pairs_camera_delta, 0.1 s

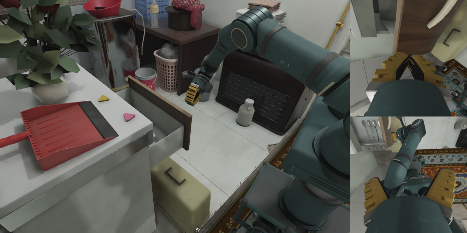R 189 -392 634, -2 77 64, 64 -48 60, 87. L 64 -65 874, -49 86 -13, 34 33 88, 0. Camera 697, 2 -77 -64

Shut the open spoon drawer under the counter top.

R: position x=+0 y=+0 z=-1 | L: position x=-10 y=+36 z=+16 rotation rx=-2.3 ry=-1.1 rz=+2.0
